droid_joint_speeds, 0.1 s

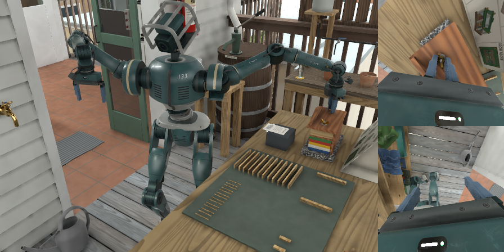R joints -10 128 33 112 -49 92 -143, 350 -300 326, 0 0 -100, 0 -100 0, 110. L joints 53 130 -91 57 -54 79 35, -45 774 178, 0 1 -100, 93 38 0, 19. Torso joints 365. Base. Camera 1591 449 920, -85 -21 -47, -23 97 -3

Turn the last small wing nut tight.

[0.00, 0.00, 0.00, 0.00, 0.00, 0.00, 0.00, 0.00, 0.07, 0.00, 0.02, -0.01, -0.07, 0.04, -0.58, 0.83, 0.000, 0.000, 0.000, 0.00]
